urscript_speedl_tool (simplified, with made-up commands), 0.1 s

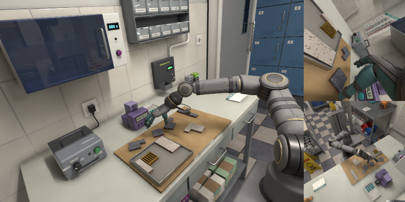R -30 427 659, -24 95 21, -94 -17 -28, 81, tips 13 -8 104, 18 85 105, 3 88 105. Base. Camera 494, -5 41 91, 99 13 0

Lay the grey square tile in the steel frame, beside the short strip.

speedl(in_tool([0.007, -0.005, 0.043, 0.32, 0.52, 0.01]), a=5)
rq_move(41)
set_thumb([0.000, 0.011, -0.003])
set_index([0.000, -0.045, -0.004])
set_middle([-0.004, -0.043, 0.000])
set_base([0.000, 0.000, 0.00])
